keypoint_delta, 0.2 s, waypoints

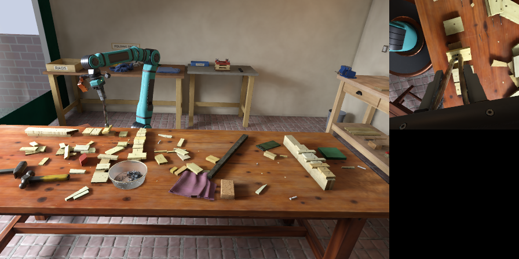R -560 512 1481, 21 98 1, 2 0 -100, 29. Base. Camera 1543, 2 44 90, 100 -4 0

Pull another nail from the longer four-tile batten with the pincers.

R500514500501501470499501529 B500500500
